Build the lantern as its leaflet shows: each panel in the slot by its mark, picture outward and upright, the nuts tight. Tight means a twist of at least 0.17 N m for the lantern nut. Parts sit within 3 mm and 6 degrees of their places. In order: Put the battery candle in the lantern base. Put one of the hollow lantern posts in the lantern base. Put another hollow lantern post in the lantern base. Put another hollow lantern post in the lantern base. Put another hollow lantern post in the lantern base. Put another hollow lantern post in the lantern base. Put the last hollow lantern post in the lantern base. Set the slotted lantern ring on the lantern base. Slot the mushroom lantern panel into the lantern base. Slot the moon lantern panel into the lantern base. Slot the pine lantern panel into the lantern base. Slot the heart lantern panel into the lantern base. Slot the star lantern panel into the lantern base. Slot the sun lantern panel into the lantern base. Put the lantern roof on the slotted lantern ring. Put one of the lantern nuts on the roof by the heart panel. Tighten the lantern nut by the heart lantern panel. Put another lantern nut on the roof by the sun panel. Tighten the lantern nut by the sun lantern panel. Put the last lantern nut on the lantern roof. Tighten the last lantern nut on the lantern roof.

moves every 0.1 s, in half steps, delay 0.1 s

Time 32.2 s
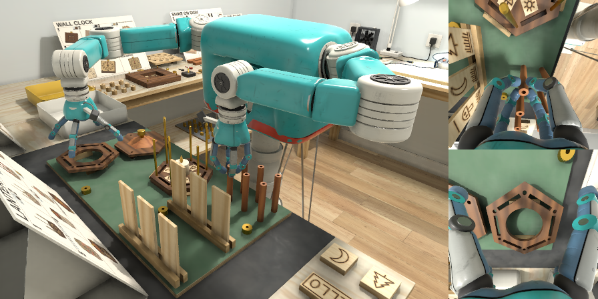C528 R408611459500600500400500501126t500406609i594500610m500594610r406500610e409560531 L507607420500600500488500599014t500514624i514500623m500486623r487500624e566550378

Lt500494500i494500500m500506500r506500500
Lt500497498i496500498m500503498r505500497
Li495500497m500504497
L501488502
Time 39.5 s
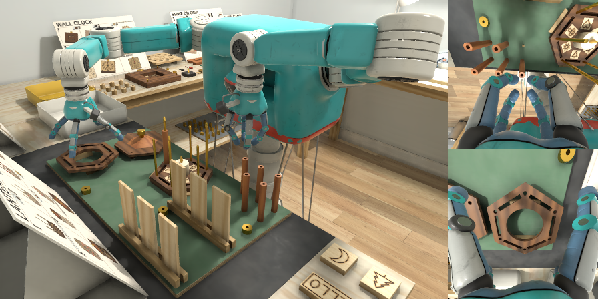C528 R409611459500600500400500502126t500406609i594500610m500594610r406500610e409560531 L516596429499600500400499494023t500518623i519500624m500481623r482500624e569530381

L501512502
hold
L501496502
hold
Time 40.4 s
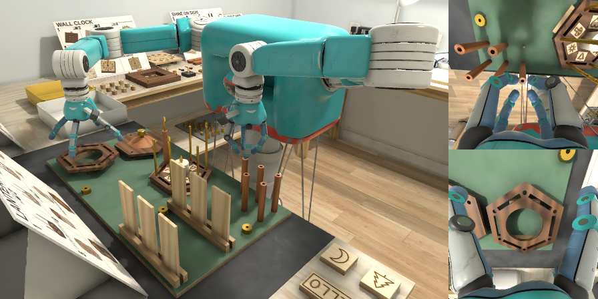C528 R408611459500600500400500502126t500406609i594500610m500594610r406500610e409560531 L516598429500600500400500494023t500518623i519500624m500481623r482500624e568531381

hold
L504514502
L505532504
L504536502
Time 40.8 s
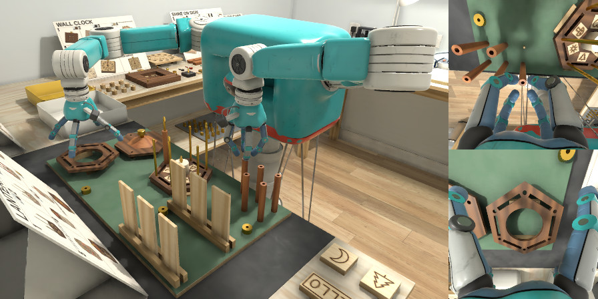C528 R408611459500600500400500502126t500406609i594500610m500594610r406500610e409560531 L516602429500600500400500494023t500518623i519500624m500481623r482500624e568534380

L503530500
L501516502
hold
hold
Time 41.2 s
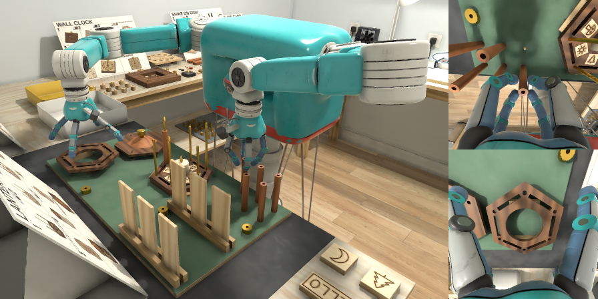C528 R408611459500600500400500502126t500406609i594500610m500594610r406500610e409560531 L516607429500600500400500494023t500518623i519500624m500481623r482500624e567537379

hold
L503496500
Lt500495500i495500500m500504500r505500500
Lt500494500i494500500m500505500r506500500
Lt500494500i494500500m500505500r506500500
Lt500494499i493500499m500506499r507500499
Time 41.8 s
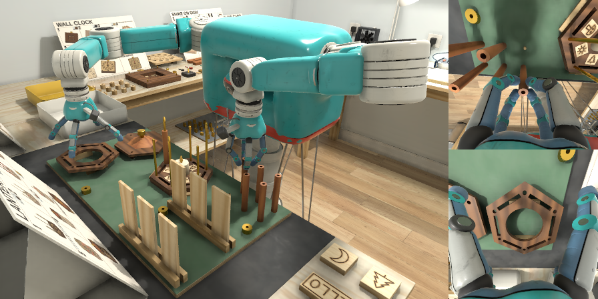C528 R408611459500600500400500502126t500406609i594500610m500594610r406500610e409560531 L516607429500600500400500494014t500513624i515500624m500485623r486500624e567537379

Lt500494499i493500499m500506499r507500499
Lt500498499i497500499m500502499r503500499
Lt500498498i495500497m500504497r504500497
hold
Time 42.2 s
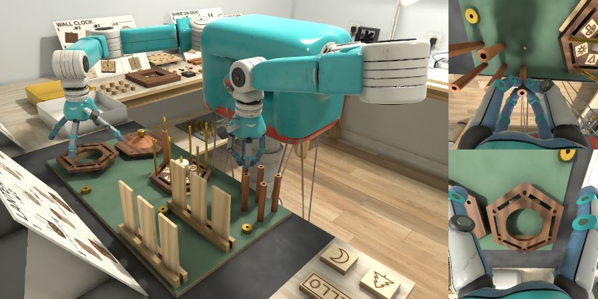C528 R408611459500600500400500502126t500406609i594500610m500594610r406500610e409560531 L516607429500600500400500494012t500511623i513500624m500486623r488500624e567536379

L501494502m500504498
L501478502i496500498
L501456502
L501430502
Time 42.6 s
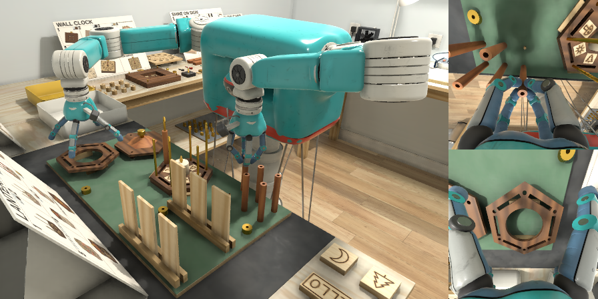C528 R408611459500600500400500501126t500406609i594500610m500594610r406500610e409560531 L516602429500600500400500494011t500511623i513500623m500486623r488500623e568534380

L498410501500498500500e518448514
L494394502500496500500e516442518
L483386504500492500500e505444521
L451404510502476499500
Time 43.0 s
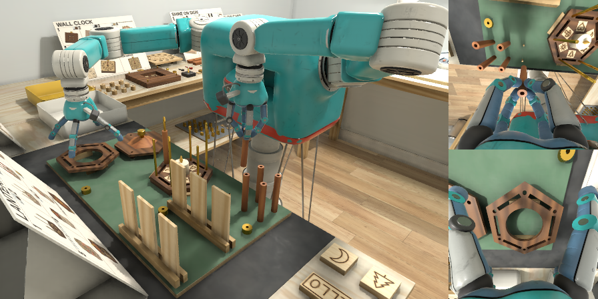C528 R408611459500600500400500502126t500406609i594500610m500594610r406500610e409560531 L514581430499600500400499491011t500511623i512500623m500487623r488500623e571522383

L417432518502458499500
L392462521499446498500
L383482522499442498500
L381490523498442501500
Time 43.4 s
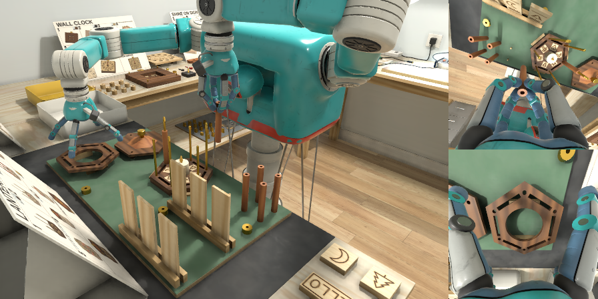C528 R408611459500600500400500502126t500406609i594500610m500594610r406500610e409560531 L493572434501600501410501456011t500511623i512500623m500487623r488500623e552517391

L381490523498440501500
L381490523498440501500
L386492522498444501500
L411504517498456501500
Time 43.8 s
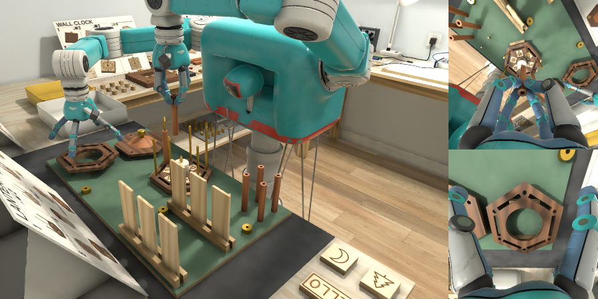C528 R408611459500600500400500502126t500406609i594500610m500594610r406500610e409560531 L467570439501600500437501422011t500511623i512500623m500487623r488500623e531516404

L442516512500470503500
L473512504500486503500
hold
L501498502
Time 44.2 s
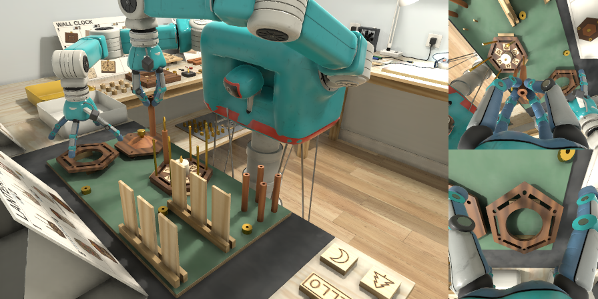C528 R408611459500600500400500502126t500406609i594500610m500594610r406500610e409560531 L459573440501600500449501414011t500511623i512500623m500487623r488500623e525518409

hold
hold
hold
hold
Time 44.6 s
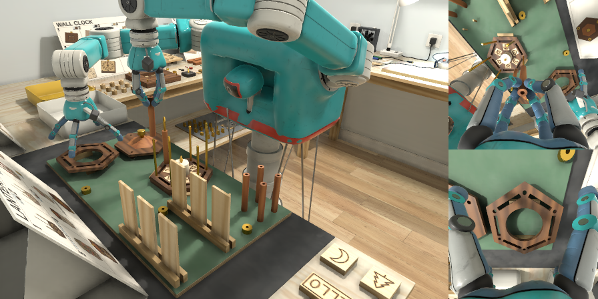C528 R408611459500600500400500502126t500406609i594500610m500594610r406500610e409560531 L459573440500600500449500414011t500511623i512500623m500487623r488500623e525518409

hold
hold
L501504502
L501510502
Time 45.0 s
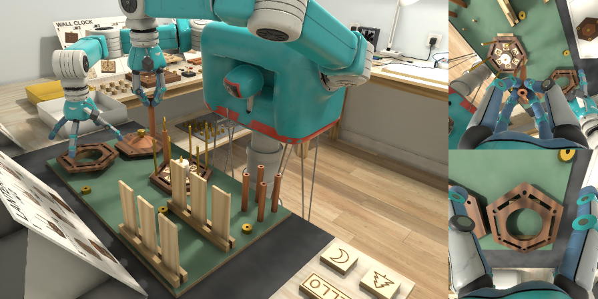C528 R408611459500600500400500502126t500406609i594500610m500594610r406500610e409560531 L459573440500600500448500414011t500511623i512500623m500487623r488500623e525519409

L501510502
L501508502
L503506500
L503506500
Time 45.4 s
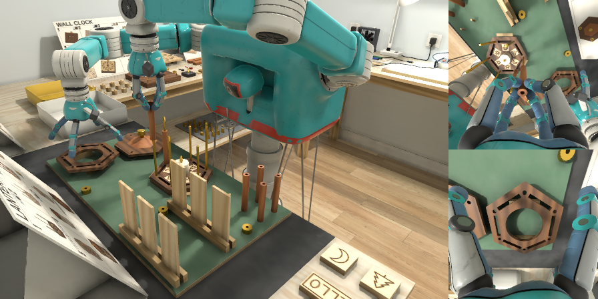C528 R408611459500600500400500502126t500406609i594500610m500594610r406500610e409560531 L459576440500600500448500414011t500511623i512500623m500487623r488500623e525520408

L501502502
hold
hold
hold
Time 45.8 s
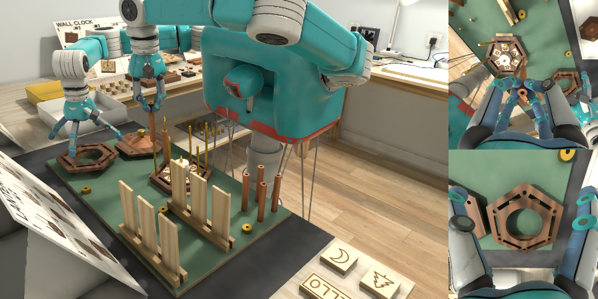C528 R408611459500600500400500502126t500406609i594500610m500594610r406500610e409560531 L459577440500600500448500414011t500511623i512500623m500487623r488500623e525520408

L501514502e500500500
L501532502
L501544502
L500548500
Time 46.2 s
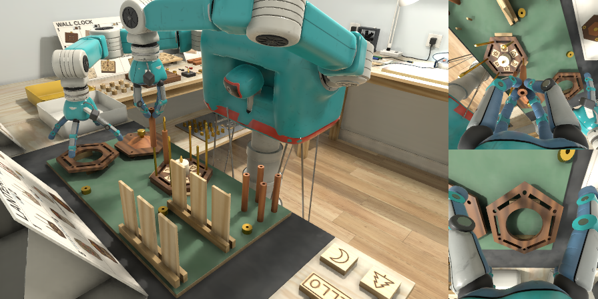C528 R408611459500600500400500502126t500406609i594500610m500594610r406500610e409560531 L459583440500600500448500414011t500511623i512500623m500487623r488500623e524522408

L500552500
L503552500
L503554500
L501554502
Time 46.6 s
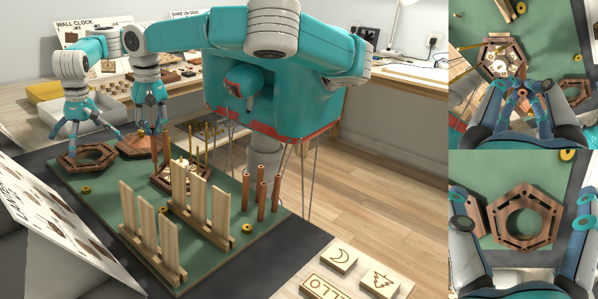C528 R408611459500600500400500502126t500406609i594500610m500594610r406500610e409560531 L459595440500600500449500414011t500511623i512500623m500487623r488500623e522527406

L501544502
L501532502
L503516500
hold
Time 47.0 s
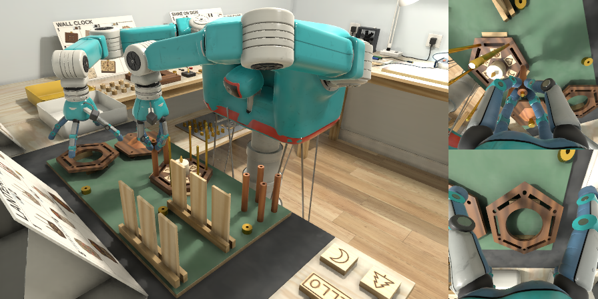C528 R408611459500600500400500501126t500406609i594500610m500594610r406500610e409560531 L459602440500600500448500414011t500511623i512500623m500487623r488500623e521531406

hold
Lt500499500i498500499m500502500r502500500
Lt500499500i500500501m500500501r501500500
Lt500502500i502500500m500498500r499500500
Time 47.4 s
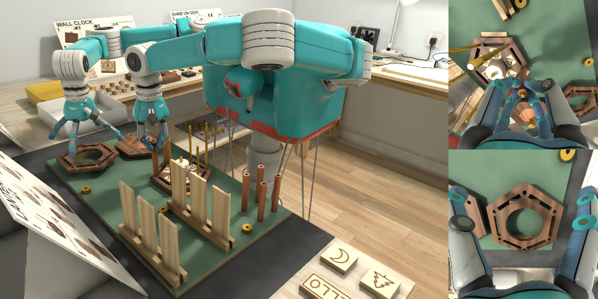C528 R408611459500600500400500502126t500406609i594500610m500594610r406500610e409560531 L459602440500600500448500414012t500511623i513500624m500486624r488500624e521531406

Lt500503499i503500499m500497499r497500499
Lt500504499i504500499m500496499r496500499
Lt500505500i505500500m500496500r495500500
hold
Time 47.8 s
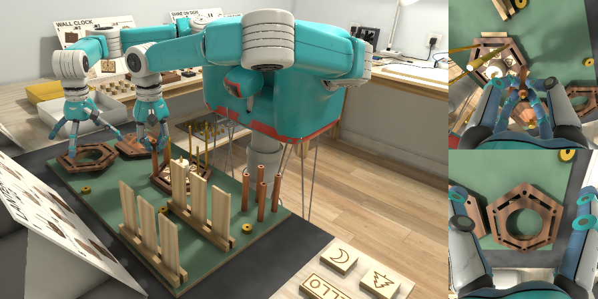C528 R408611459500600500400500502126t500406609i594500610m500594610r406500610e409560531 L459603440500600500449500414019t500516622i516500623m500483623r484500623e521531406

hold
L501480502t500502500r498500500
L501452502r499500500
L506420498500502500500
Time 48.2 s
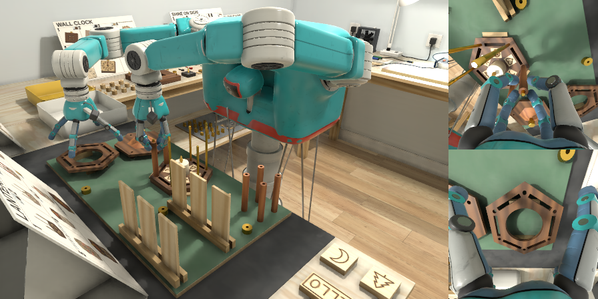C528 R408611459500600500400500501126t500406609i594500610m500594610r406500610e409560531 L459598440500600500449500414024t500519623i519500623m500482623r482500623e522529406

L515394494500506500500
L543410481500520500500
L582460464500538500500t500500501
L608506448500550500500
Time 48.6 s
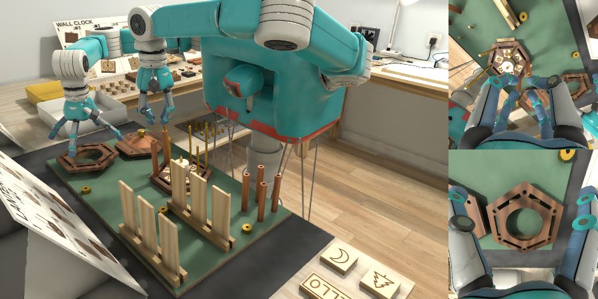C528 R408611459500600500400500502126t500406609i594500610m500594610r406500610e409560531 L469582436500600500436500423024t500519623i519500623m500481623r482500623e532521400

L614526446500554500500
L613532449499556498500
L613534449499556498500
L614534446502554499500e614520456
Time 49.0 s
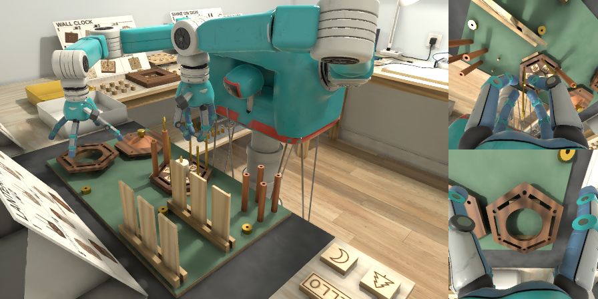C528 R408611459500600500400500502126t500406609i594500610m500594610r406500610e409560531 L493589423500600500410499455024t500519624i519500623m500481623r482500623e555525386

L614532446502554499500
L600532454499548498500
L576530465499538498500
L547522479500524500500
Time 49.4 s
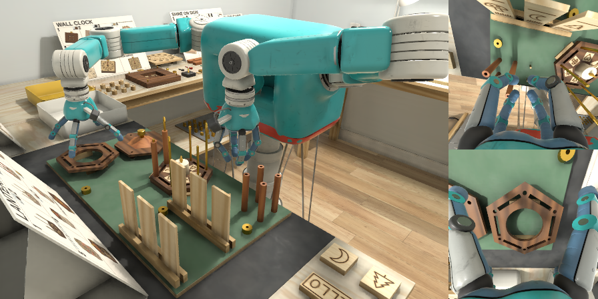C528 R409611459500600500400500501126t500406609i594500610m500594610r406500610e409560531 L514597413500600500401500489024t500519624i519500623m500481623r482500623e577529381

L521508492
hold
hold
hold
hold
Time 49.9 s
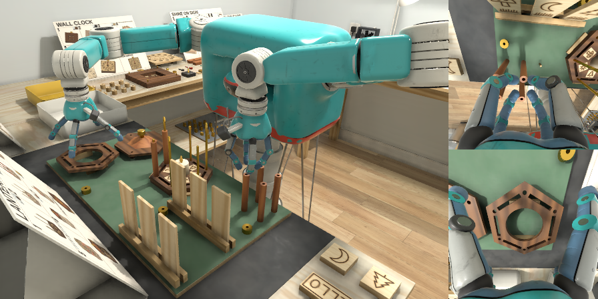C528 R408611459500600500400500502126t500406609i594500610m500594610r406500610e409560531 L516598412499600500400499493024t500519624i519500623m500481623r482500623e580530380

L497514500
L497532500
L499538498
L500530500
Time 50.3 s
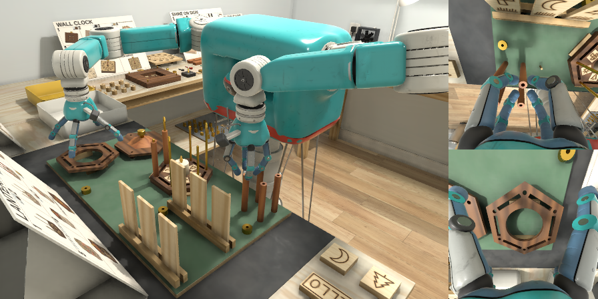C528 R408611459500600500400500502126t500406609i594500610m500594610r406500610e409560531 L516604412500600500400500493024t500519624i519500623m500481623r482500623e579533379

L501516502
hold
hold
hold
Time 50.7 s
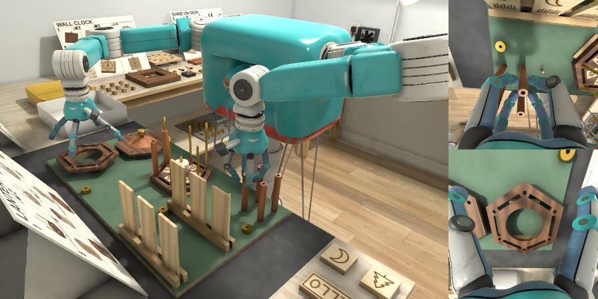C528 R408611459500600500400500502126t500406609i594500610m500594610r406500610e409560531 L516607412500600500400500493024t500519624i519500623m500481623r482500623e578535379

hold
hold
L501494502
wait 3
Lt500494500i495500500m500505500r505500500
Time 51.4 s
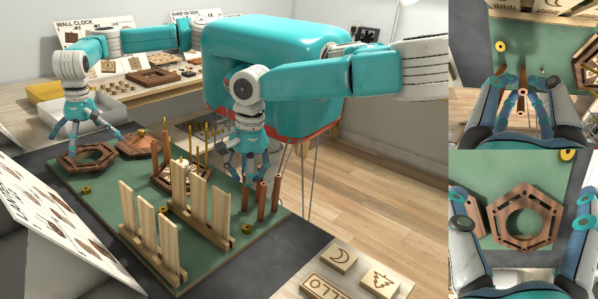C528 R408611459500600500400500502126t500406609i594500610m500594610r406500610e409560531 L516606412499600500400499493024t500519624i519500623m500481623r482500623e578534379

hold
Lt500494500i494500500m500505500r505500500
Lt500494500i494500500m500505500r505500500
Lt500494500i494500500m500505500r505500500
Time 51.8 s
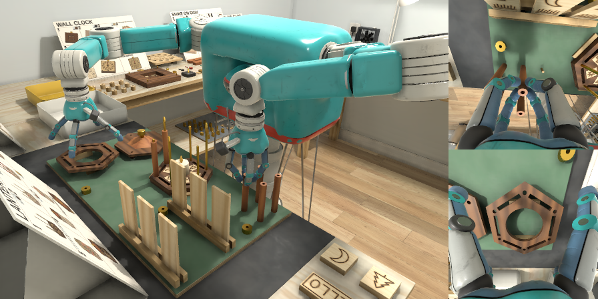C528 R408611459500600500400500502126t500406609i594500610m500594610r406500610e409560531 L516606412499600500400499493012t500512624i513500624m500486624r487500623e578534379

Lt500499500i498500500m500501500r506500500
Lt500496497i495500497m500505497r504500497
Lr504500497
L500488500t500496498r503500497
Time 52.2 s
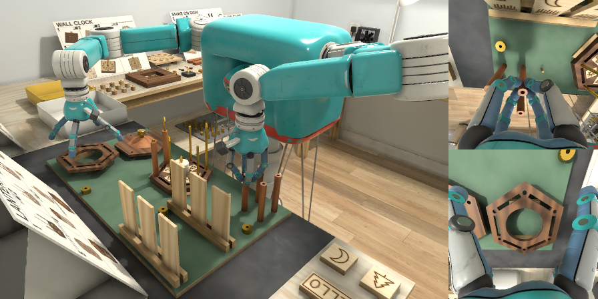C528 R408611459500600500400500502126t500406609i594500610m500594610r406500610e409560531 L516606412499600500400499493010t500511624i512500624m500487623r488500623e578534379

L501468502m500504498
L500442503500502500500e507468510
L497420507499504498500
L483412524500516500500
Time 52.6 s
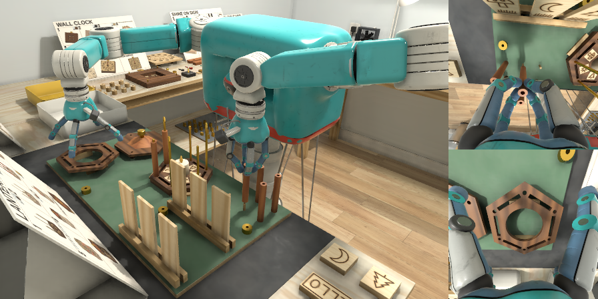C528 R409611459500600500400500501126t500406609i594500610m500594610r406500610e409560531 L515596412500600500400500494011t500511624i512500623m500487623r488500623e579529381

L462418554500536500500
L446424575502548499500
L437426584502554499500
L439428583500556500500e408462536
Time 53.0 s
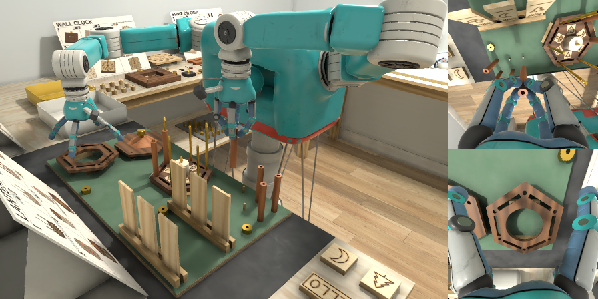C528 R408611459500600500400500502126t500406609i594500610m500594610r406500610e409560531 L505579426500600500404500526010t500511624i512500623m500487623r488500623e564522385

L441430583500556500500
L441430586500554500500
L440430585500554500500
L439430583500556500500
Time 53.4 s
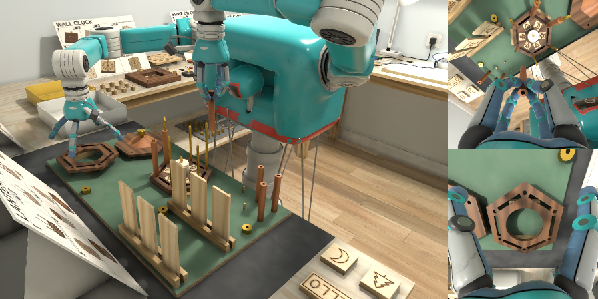C528 R408611459500600500400500502126t500406609i594500610m500594610r406500610e409560531 L492565444501600500422501563010t500511624i512500623m500487623r488500623e545515395

L438432586500556500500
L449472573501548502500
L465538552501532502500e450518530
L481576526500518500500e467532506
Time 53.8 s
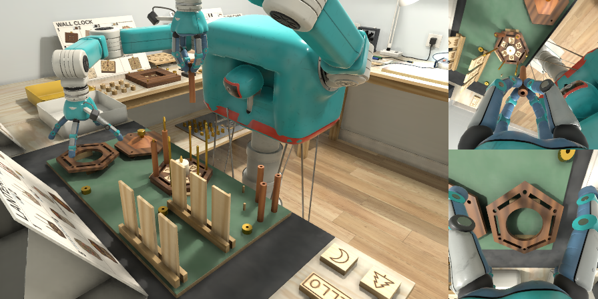C528 R408611459500600500400500502126t500406609i594500610m500594610r406500610e409560531 L481561459501600500448500586010t500511624i512500623m500487623r488500623e530514407

L494576509
L501552504
L504522502
L503502500501500502500
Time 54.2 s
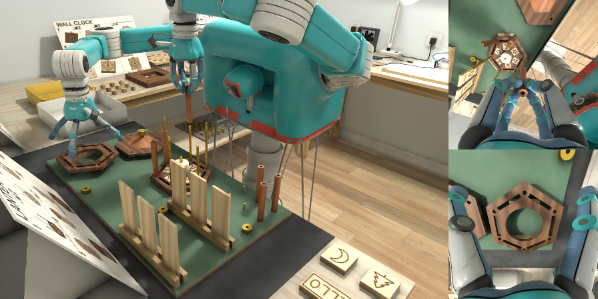C528 R408611459500600500400500501126t500406609i594500610m500594610r406500610e409560531 L480573461501600500451501587010t500511624i512500623m500487623r488500623e527519406

hold
hold
L501504502
L501512502
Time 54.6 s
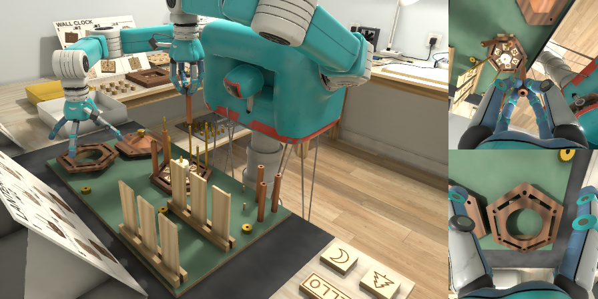C528 R408611459500600500400500502126t500406609i594500610m500594610r406500610e409560531 L480573460500600500451500587010t500511624i512500623m500487623r488500623e527520405

L501512502
L501508502
L501508502
L501506502
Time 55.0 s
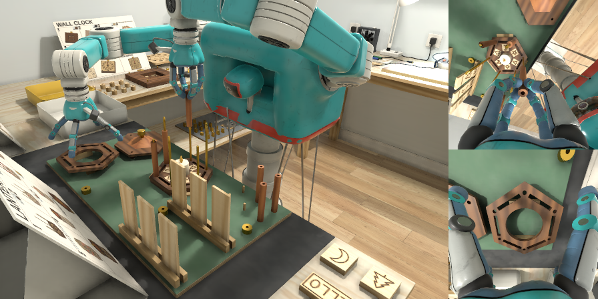C528 R408611459500600500400500502126t500406609i594500610m500594610r406500610e409560531 L480576460500600500451500587010t500511624i512500623m500487623r488500623e527521405

L501502502
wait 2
Li497499498r503499499
hold
L502498503
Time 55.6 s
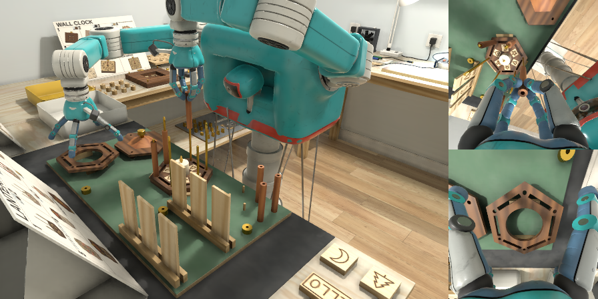C528 R408611459500600500400500502126t500406609i594500610m500594610r406500610e409560531 L480576460500600500451500587010t500511624i512500623m500487623r488500623e527521405

hold
L503498500
hold
hold
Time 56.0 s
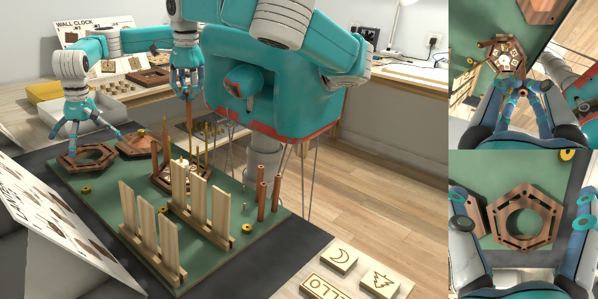C528 R408611459500600500400500502126t500406609i594500610m500594610r406500610e409560531 L480577460500600500451500587010t500511624i512500623m500487623r488500623e527521405

L501498502
L501508502i497499499r504499498
L503524500
L503536500i497499499r504499498
L503544500i496499499r503499499
